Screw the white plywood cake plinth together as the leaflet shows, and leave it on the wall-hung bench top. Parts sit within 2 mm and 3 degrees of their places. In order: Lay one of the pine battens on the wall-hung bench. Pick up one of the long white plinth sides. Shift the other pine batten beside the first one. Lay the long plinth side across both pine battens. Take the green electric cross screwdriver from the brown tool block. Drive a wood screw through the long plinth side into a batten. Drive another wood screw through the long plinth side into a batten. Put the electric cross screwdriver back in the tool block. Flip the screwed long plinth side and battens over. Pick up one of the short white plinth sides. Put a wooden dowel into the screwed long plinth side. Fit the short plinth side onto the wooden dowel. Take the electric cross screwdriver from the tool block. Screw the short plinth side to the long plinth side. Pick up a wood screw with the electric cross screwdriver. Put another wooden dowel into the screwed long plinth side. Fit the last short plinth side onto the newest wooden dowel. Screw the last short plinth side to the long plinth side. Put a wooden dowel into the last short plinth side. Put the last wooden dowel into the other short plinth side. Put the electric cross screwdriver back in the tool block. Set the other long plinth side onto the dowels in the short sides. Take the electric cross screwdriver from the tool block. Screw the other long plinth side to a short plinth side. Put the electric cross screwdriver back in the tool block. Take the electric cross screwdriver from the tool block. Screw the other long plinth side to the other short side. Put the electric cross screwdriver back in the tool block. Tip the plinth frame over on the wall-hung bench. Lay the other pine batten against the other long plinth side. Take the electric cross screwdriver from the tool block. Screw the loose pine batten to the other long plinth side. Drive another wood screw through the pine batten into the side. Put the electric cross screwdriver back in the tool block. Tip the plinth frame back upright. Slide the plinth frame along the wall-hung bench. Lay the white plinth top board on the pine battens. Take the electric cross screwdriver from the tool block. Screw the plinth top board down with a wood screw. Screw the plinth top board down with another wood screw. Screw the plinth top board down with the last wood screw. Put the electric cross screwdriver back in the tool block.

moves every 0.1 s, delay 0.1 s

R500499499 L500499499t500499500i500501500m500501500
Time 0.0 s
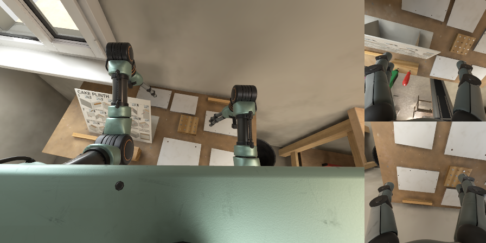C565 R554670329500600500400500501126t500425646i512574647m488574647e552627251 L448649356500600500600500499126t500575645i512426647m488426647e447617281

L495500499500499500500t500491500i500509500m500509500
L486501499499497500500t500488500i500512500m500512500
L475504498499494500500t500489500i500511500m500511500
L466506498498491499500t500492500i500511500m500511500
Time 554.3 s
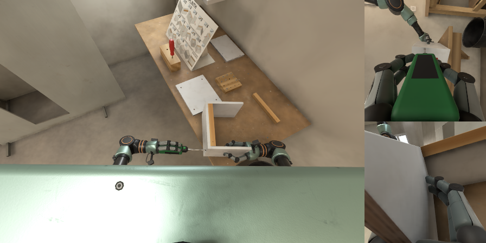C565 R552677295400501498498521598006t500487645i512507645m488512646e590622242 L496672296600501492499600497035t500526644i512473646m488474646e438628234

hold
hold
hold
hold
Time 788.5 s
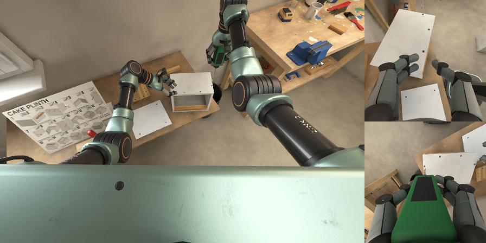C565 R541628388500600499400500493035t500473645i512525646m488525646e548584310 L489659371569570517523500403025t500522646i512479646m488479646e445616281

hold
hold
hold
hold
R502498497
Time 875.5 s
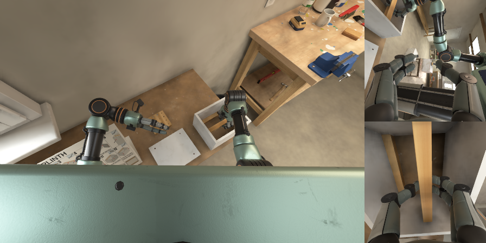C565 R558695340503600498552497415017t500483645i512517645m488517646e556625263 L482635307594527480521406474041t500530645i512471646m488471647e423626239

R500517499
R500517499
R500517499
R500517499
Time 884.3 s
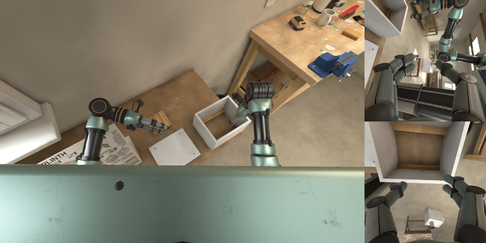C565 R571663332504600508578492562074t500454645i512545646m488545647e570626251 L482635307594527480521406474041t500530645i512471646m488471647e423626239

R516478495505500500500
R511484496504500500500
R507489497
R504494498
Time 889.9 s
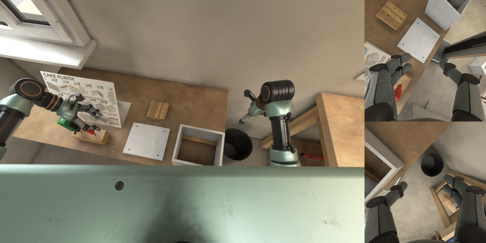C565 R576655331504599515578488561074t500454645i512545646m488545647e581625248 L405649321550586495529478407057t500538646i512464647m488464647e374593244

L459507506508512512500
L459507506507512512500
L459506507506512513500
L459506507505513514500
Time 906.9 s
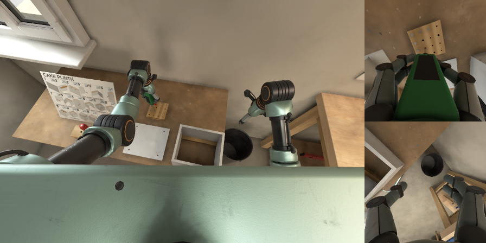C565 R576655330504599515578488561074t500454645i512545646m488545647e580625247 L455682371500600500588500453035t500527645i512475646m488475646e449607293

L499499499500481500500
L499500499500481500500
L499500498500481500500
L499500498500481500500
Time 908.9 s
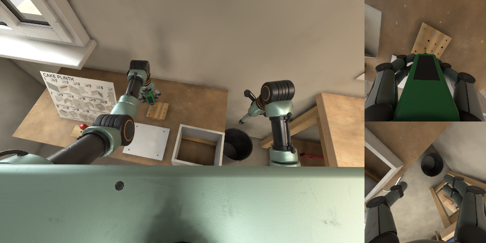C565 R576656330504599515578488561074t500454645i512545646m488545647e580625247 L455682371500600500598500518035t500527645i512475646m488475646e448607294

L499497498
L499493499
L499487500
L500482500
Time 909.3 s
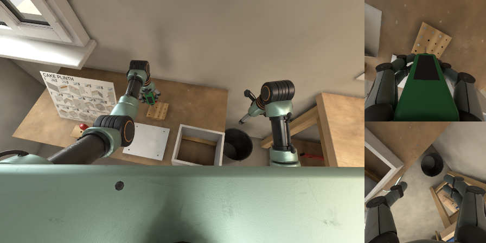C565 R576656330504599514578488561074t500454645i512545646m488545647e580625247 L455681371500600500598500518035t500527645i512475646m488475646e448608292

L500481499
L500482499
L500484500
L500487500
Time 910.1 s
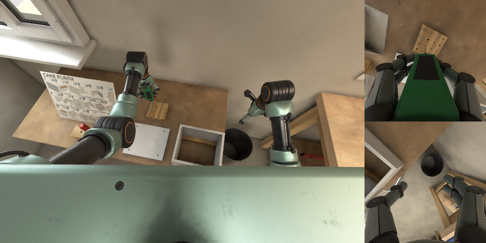C565 R576656330504599514578488561074t500454645i512545646m488545647e580625247 L455671372500600500598500518035t500527645i512475646m488475646e449608292

hold
R498494496500497501500t500499500i500502500m500501500 L499493497501500500500
R497487492500494503500 L497488495502500500500
R496480488501491504500i500501500 L496483492503500500500
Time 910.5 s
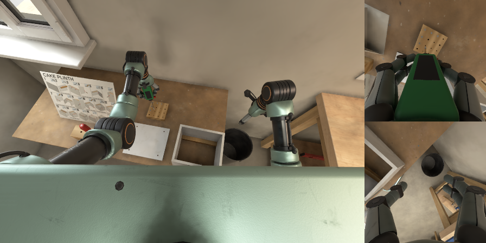C565 R575653329502599515576489564075t500453645i512546646m488545647e583624246 L454669371500600501598500518035t500527645i512475646m488475646e449610290

R494475485501488506500m500501500 L495479489504500500500
R493470482500485507500 L494476487505500500500
R493467481500483508500 L493474487505500500500
R492465480500482508500 L492472487505500500500
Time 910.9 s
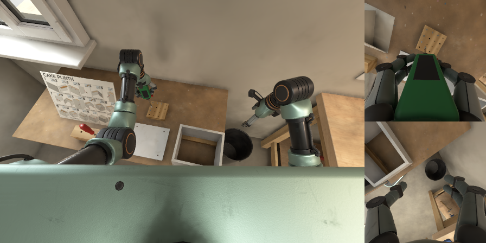C565 R573643324492599515564494577076t500453645i512546646m488546647e593621245 L452661367500600507598498518035t500527645i512475646m488475646e449614285

R492466481500483508500 L493473487505500500500
R492468482500484508500 L493474487505500500500
R493470483500485507500 L493476488505500500500
R493475485500488506500 L494480490504500500500
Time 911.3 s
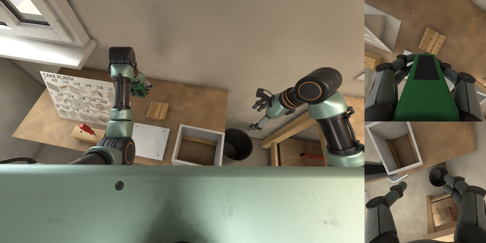C565 R569628315477597511541500591076t500453645i512546646m488546647e618602244 L449649362500599516598497518035t500527645i512475646m488475646e447619277

R494480488500491505500 L496485492503500500500
R496485492500493504500 L496489494
R497490495500495503500 L497492496501500500500
R498495497 L498495498t500458477m500535483
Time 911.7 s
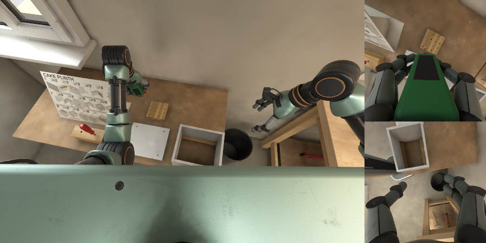C565 R567622312471595508532501595076t500453645i512546646m488546647e626591245 L447645360500598519598496518035t500527645i512475646m488475646e447620276

hold
hold
R500499498
B499498504
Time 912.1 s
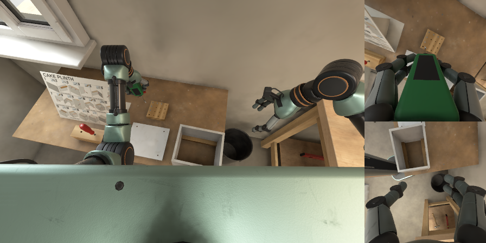C565 R567621312470595508531502595076t500453645i512546646m488546647e628589244 L447645360500598519598496518035t500527645i512475646m488475646e447620275

B496496512
B493492522
B490489531
L500497497 B487485540
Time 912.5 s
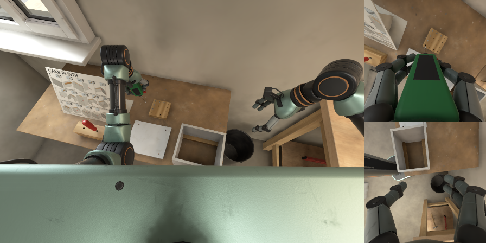C565 R567621311470595508531502595076t500453645i512546646m488546647e628588243 L447645359500598519598496518035t500527645i512475646m488475646e447620276

B485483547
B483480555
B481477562
B479475566
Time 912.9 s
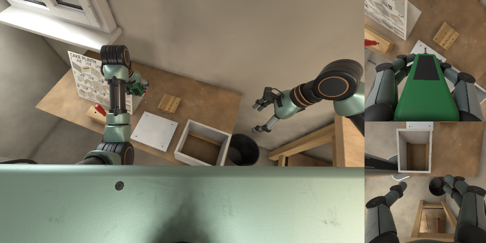C565 R567621311470595508531502595076t500453645i512546646m488546647e628588243 L447645360500598519598496518035t500527645i512475646m488475646e447620277

B477473573
B477472576
B477471579
B475469582
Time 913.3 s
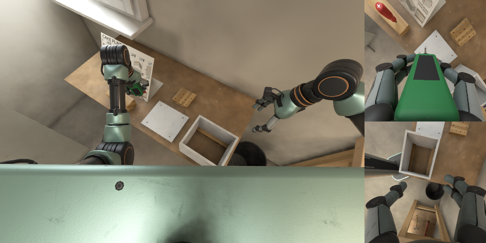C565 R567621312470595508531502595076t500453645i512546646m488546647e628588245 L447644360500598520598496518035t500527645i512475646m488475646e447620276

B474468584
B475469582
B476469583
B476470581
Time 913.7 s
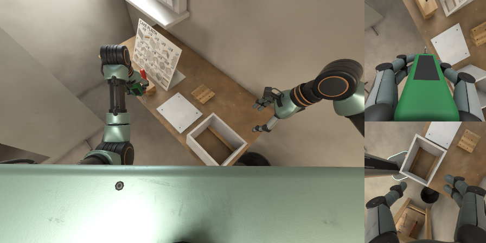C565 R567621312470595508531502595076t500453645i512546646m488546647e627589242 L447644360500598520598496518035t500527645i512475646m488475646e447620279

B476471578
B477473574
B480475568
B481476564
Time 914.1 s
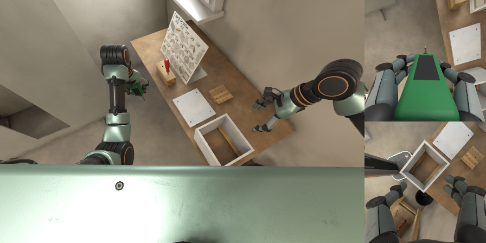C565 R567621312470595508531502595076t500453645i512546646m488546647e627589243 L447644360500598520598496518035t500527645i512475646m488475646e447620278

B482479557
B484482549
B487484543
B490488533
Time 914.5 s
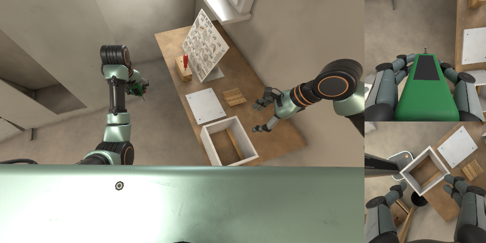C565 R567621312470595508531502595076t500453645i512546646m488546647e627589244 L447644360500598520598496518035t500527645i512475646m488475646e446620277

B492491525
B495495516
hold
hold
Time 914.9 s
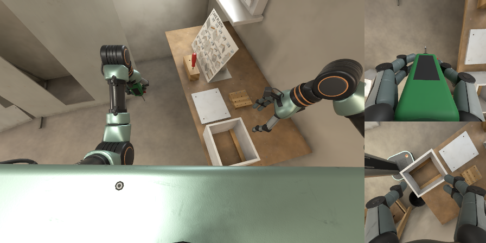C565 R567621312470595508531502595076t500453645i512546646m488546647e628589245 L447644360500598520598496518035t500527645i512475646m488475646e446620276

hold
hold
hold
hold
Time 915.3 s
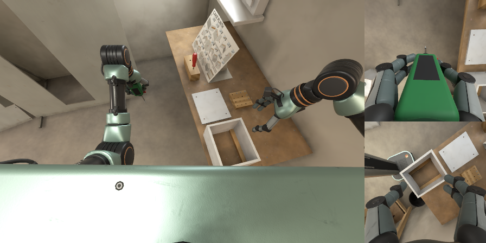C565 R567621311470595508531502595076t500453645i512546646m488546647e628588244 L447645360500598519598496518035t500527645i512475646m488475646e447620275

R500500498 L500499498
R500505498e498509501 L499504499e500506502
R499513498e499516501 L499512499e500513502
R499519499e499522500 L499519499e499519501
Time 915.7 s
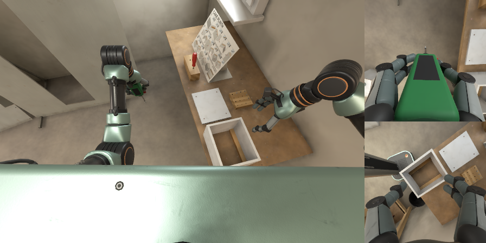C565 R567622312470595508531502595076t500453645i512546646m488546647e628588244 L447645360500598520598496518035t500527645i512475646m488475646e447619276

R500524499e496527499 L499523499e499521499
R500524498e496527499 L499524499e499521499
R500521498e498524500 L499521498i500536483e500521500
R500518498e499522501 L499517498e500520501
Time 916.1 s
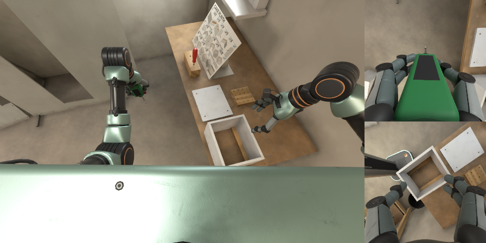C565 R567623311470595508531502595076t500453645i512546646m488546647e627589244 L447646360500598519598496518035t500527645i512475646m488475646e447619275

R499521498e498524500 L499519498e500521501
R499520498e499523501 L499519499e500520502
R500519498e499523501 L499519499e500521502
R500519499e499523501 L500519499e500521502
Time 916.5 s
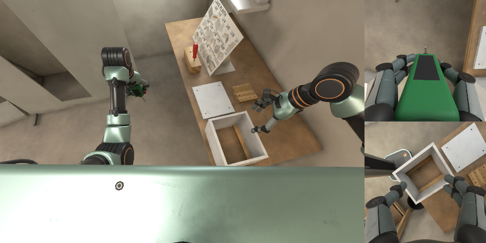C565 R567623312470595508531502595076t500453645i512546646m488546647e627589244 L447646360500598519598496518035t500527645i512475646m488475646e447619275

R500520499e499523501 L500519499e500521501
R500518498e500521501 L499517499e500521502
R500511498e502515503 L499510498e500517503
hold
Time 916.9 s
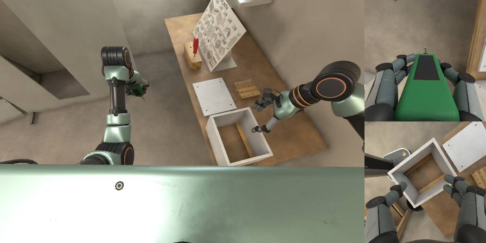C565 R567622312470595508531502595076t500453645i512546646m488546647e628588244 L447645360500598519598496518035t500527645i512475646m488475646e447619275

hold
hold
hold
hold
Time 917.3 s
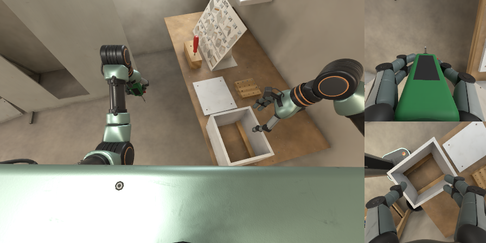C565 R567621312470595508531502595076t500453645i512546646m488546647e628588245 L447644360500598520598496518035t500527645i512475646m488475646e447620276

R498501498500499500500 L502502496501501498500
R497504498500498501500 L505505492503503495500
R496506497500497502500 L508509486505504492500
R496507496500496502500 L510511482506506490500
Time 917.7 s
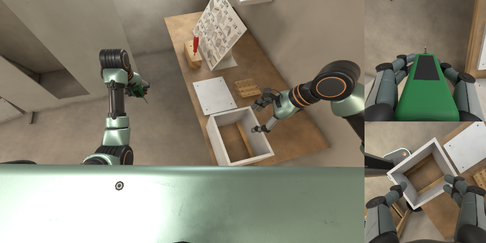C565 R566623311469595507529502596076t500453645i512546646m488546647e627590244 L449646358505597522598491515035t500527645i512475646m488475646e446621273

R495509496500496502500 L513514479507507487500
R494511496500495502500 L514516477508508486500
R494511497500495502500 L515517476509508485500
R494511497500495502500 L515517476509508485500
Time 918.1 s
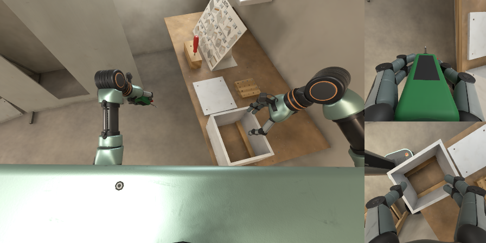C565 R564628311465594504521504598076t500453645i512546646m488546647e622597242 L456654348528590532595470501035t500527645i512475646m488475646e439627254

R494511497500494503500 L515517476509508485500
R494510497500494503500 L515517477509508486500
R494511497500495502500 L515518477508508485500
R494511497500495502500 L515518477508508485500
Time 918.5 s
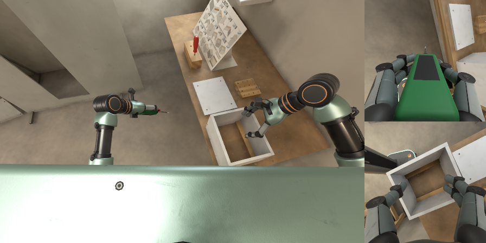C565 R561633310461592501513504599076t500453645i512546646m488546647e616604241 L464662339550578538586451485035t500527645i512475646m488475646e431627238

R494511497500495503500 L515519476509508485500
R494511497500494503500 L516518476509508485500
R494511497500494502500 L516518477509508486500
R494511497500495502500 L516518477509508486500
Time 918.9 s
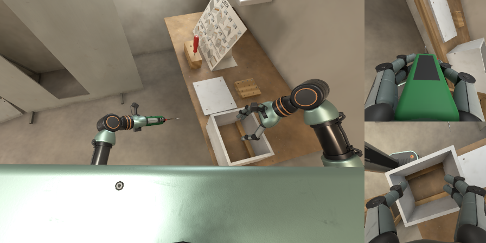C565 R559637309458591498505505600076t500453645i512546646m488546647e612608240 L471668331568562540573439471035t500527645i512475646m488475646e428626229

R494511498500495502500 L515518478508508486500
R494511497499495502500 L515519477508508485500
R494510497500495502500 L516517478509508486500
R495510497500495503500 L516518478509508486500
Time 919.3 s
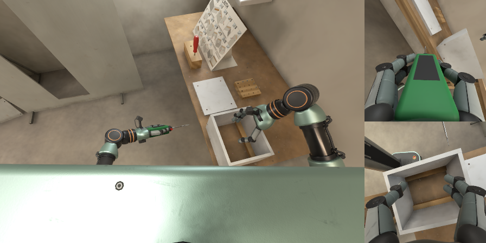C565 R556643308455589494497506600076t500453645i512546646m488546647e604614239 L479678320585538537552429453035t500527645i512475646m488475646e429626225

R495509497500496502500 L515516480508508487500
R496508498500496502500 L515516480508507487500
R496507499500497502500 L513514482507507488500
R497505498500497501500 L512513484506506490500
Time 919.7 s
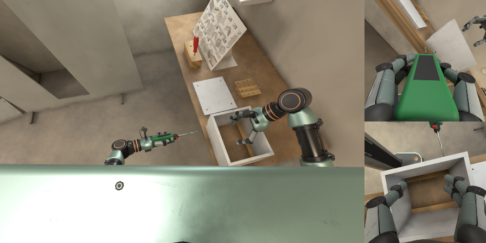C565 R555646308452588491491506599076t500453645i512546646m488546647e601616239 L485684313593519532535427441035t500527645i512475646m488475646e432627228

R497504498500497501500 L511511486506505492500
R498503498 L509510487505505493500
R499502498500499500500 L507507490503504494500
R499501498 L505505492503503496500
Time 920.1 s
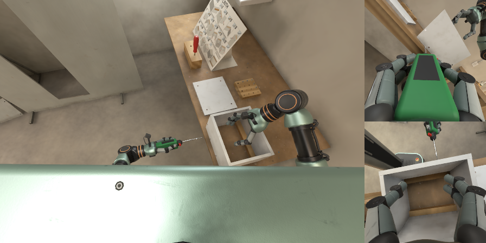C565 R554648307452587489488506599076t500453645i512546646m488546647e598618239 L489688307597505525521428433035t500527645i512475646m488475646e435628237

R499500499 L504503494502502497500
L502502496501502498500
L501500498
hold
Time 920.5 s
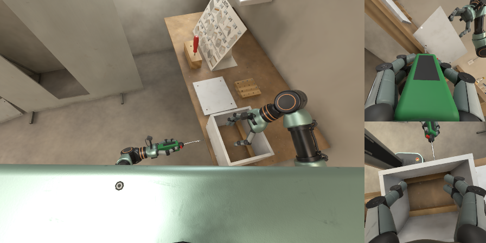C565 R554649307452587489488506599076t500453645i512546646m488546647e597618238 L491690305597500523516429431035t500527645i512475646m488475646e436628242

hold
hold
hold
hold
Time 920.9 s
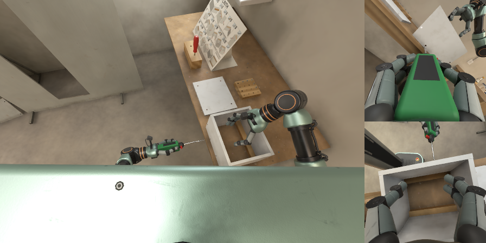C565 R554648307452587489488506599076t500453645i512546646m488546647e597618238 L491690305597500523516429431035t500527645i512475646m488475646e436628242

hold
L499500500
hold
hold
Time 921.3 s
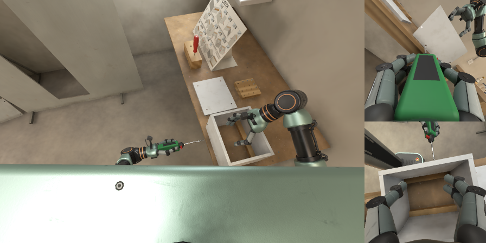C565 R554648307452587489488506599076t500453645i512546646m488546647e597618238 L491690306597500523516429431035t500527645i512475646m488475646e436628243

L500499499
hold
Rm500490500
Rm500481501
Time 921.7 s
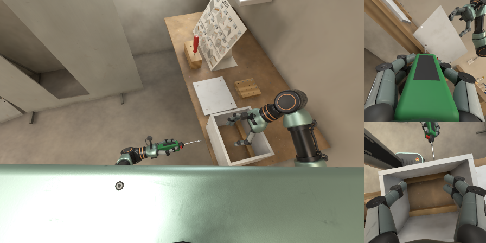C565 R554648307452587489488506599076t500453645i512546646m488546647e597618238 L491690305597500522516429431035t500527645i512475646m488475646e436628243

Rm500475497
Rm500475494
Rm500475492
Rm500477490
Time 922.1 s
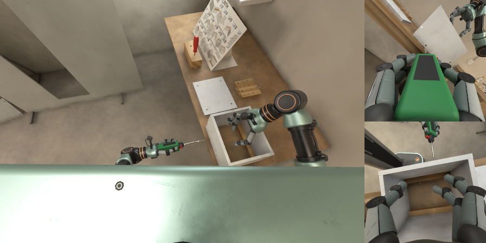C565 R554648307452587489488506599062t500453645i512546646m488519643e597618238 L491690305597500523516429431035t500527645i512475646m488475646e436628243

Rm500478488
Rm500480486
Rm500482485
Rm500488488
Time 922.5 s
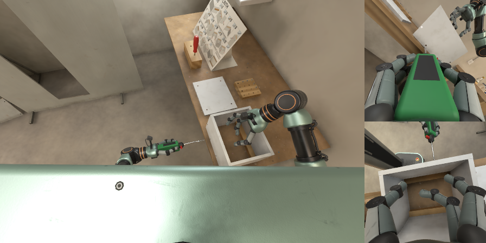C565 R554648307452587489488506599049t500453645i512546646m488493629e597618238 L491690305597500522516429431035t500527645i512475646m488475646e436628243

Rm500493492
hold
hold
R500504498
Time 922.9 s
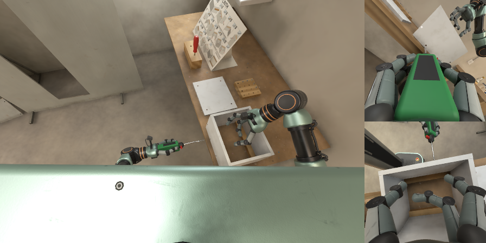C565 R554648307452587489488506599044t500453645i512546646m488484619e597618238 L491690305597500523516429431035t500527645i512475646m488475646e436628243

R500510498500499500500
R500517498
R501522498
R500527498
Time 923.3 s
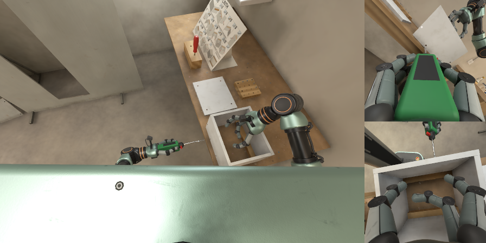C565 R554654307452587488487506599045t500453645i512546646m488483619e595619237 L491690305597500523516429431035t500527645i512475646m488475646e436628243

R500530499500500500500
R500531499
R500530499
R500531499
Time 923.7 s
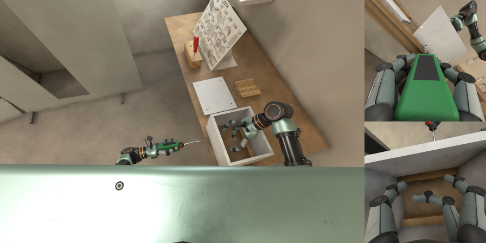C565 R554669307451587488487506599045t500453645i512546646m488483619e589622235 L491690305597500523516429431035t500527645i512475646m488475646e436628243

R500531499
R500529499
R499527499
R500523500
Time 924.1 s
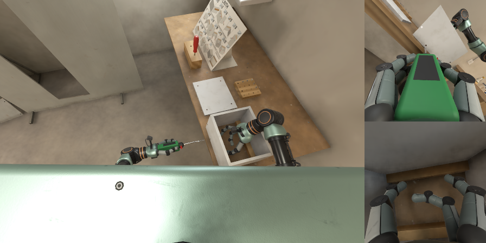C565 R554680307451587488487506599045t500453645i512546646m488483619e585624234 L491690305597500523516429431035t500527645i512475646m488475646e436628243

R500519500
R498515499
R496512498
R495506497
